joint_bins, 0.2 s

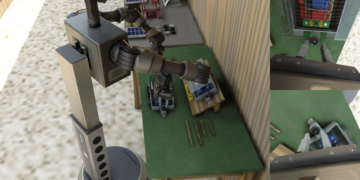R joints 68 37 -110 126 -72 -33 150, 321 -243 80, 0 0 -100, -44 90 0, 33. L joints 86 -5 -130 75 -50 5 -140, 511 26 78, 1 0 -100, -71 70 -1, 37. Torso joints 921. Base. Camera -591 -1209 1329, 45 62 -65, 78 -62 -5

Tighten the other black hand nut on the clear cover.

161 127 109 147 135 143 144 162 145 140 134 150 122 132 132 161 128 128 128 128
